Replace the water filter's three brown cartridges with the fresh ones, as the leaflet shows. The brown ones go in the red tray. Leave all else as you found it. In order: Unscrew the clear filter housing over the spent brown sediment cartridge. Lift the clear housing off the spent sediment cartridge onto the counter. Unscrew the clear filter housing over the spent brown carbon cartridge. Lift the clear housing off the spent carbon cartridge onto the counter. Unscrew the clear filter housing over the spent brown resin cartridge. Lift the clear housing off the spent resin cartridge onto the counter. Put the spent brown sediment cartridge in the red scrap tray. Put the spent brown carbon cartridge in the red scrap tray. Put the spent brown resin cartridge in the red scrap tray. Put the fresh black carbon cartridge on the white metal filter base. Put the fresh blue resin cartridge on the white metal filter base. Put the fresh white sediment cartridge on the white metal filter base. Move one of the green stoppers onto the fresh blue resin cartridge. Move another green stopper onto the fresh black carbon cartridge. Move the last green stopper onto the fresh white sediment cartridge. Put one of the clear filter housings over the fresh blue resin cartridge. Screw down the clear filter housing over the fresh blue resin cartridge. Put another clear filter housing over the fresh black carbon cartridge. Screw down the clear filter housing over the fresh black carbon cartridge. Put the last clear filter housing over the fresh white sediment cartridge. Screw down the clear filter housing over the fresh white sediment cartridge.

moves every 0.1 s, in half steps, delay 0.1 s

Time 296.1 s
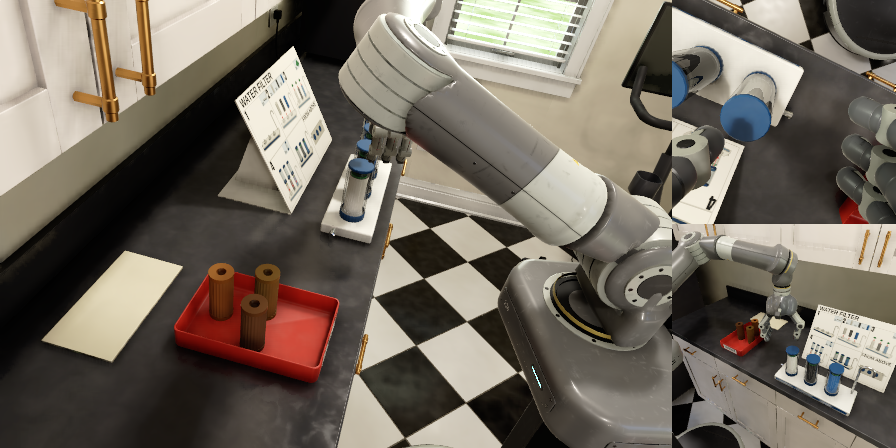C537 R542617481499600500522500402090t500442676i530555678m500555678r470555678e525546383

R526474459498472499500
R518484473498484499500
R509492489
hold
R500500500
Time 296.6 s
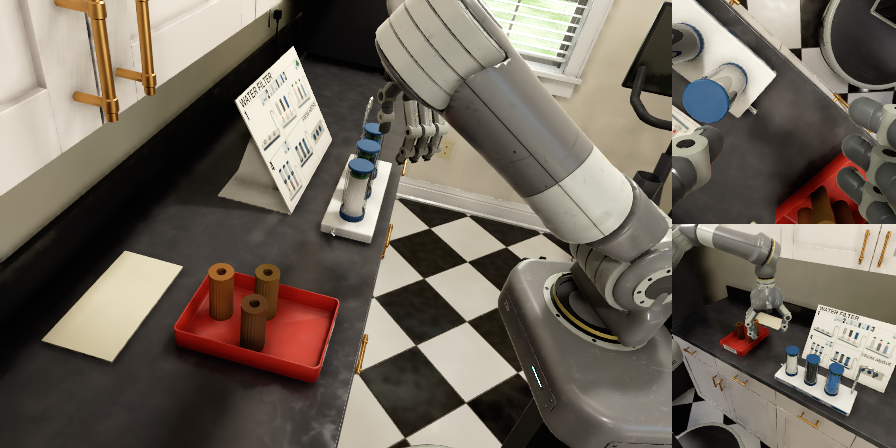C537 R548610471500600500544500410090t500442676i530555678m500555678r470555678e531535374

hold
hold
hold
hold
hold
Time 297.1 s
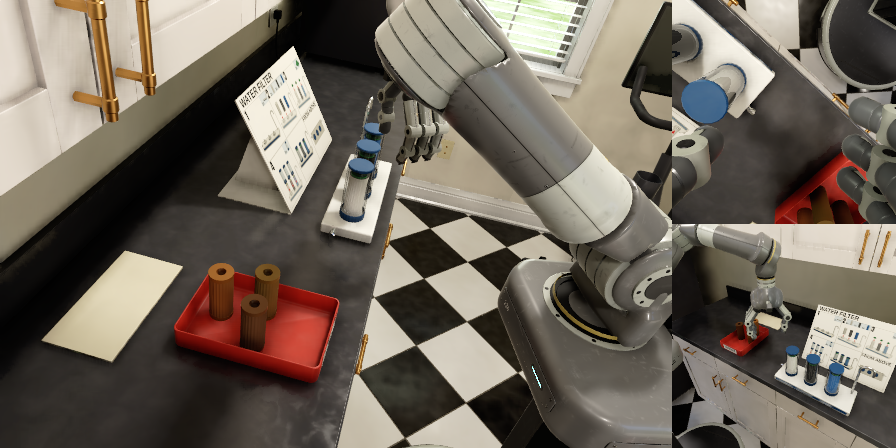C537 R548610471500600500544500410090t500442676i530555678m500555678r470555678e531536374

hold
hold
hold
hold
hold
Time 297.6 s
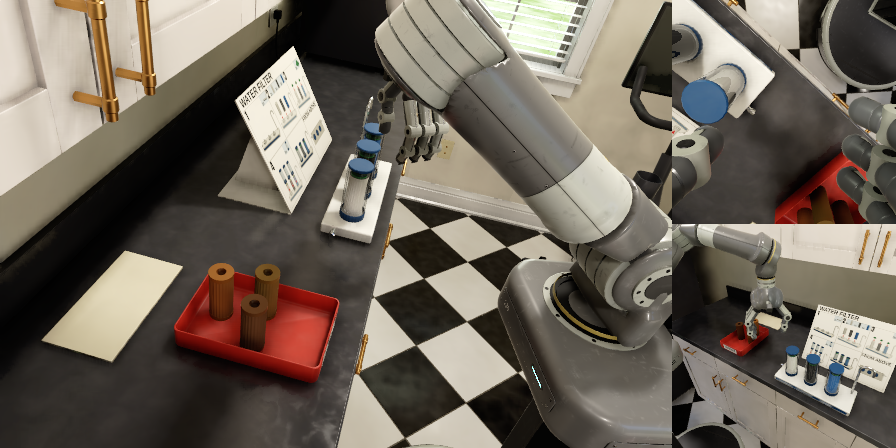C537 R548610471500600500544500410090t500442676i530555678m500555678r470555678e531536374

done
